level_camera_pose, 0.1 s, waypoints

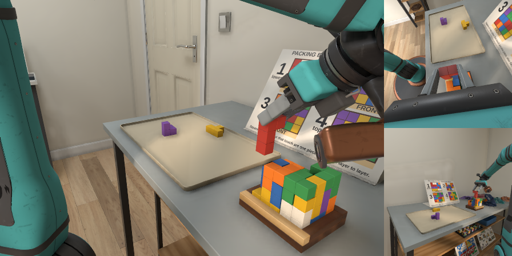R 143 132 412, -38 68 62, 85 0 53, 43. Camera 321, 0 35 94, 100 0 0
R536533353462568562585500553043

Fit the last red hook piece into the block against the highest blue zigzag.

R536535353462569562585500553033
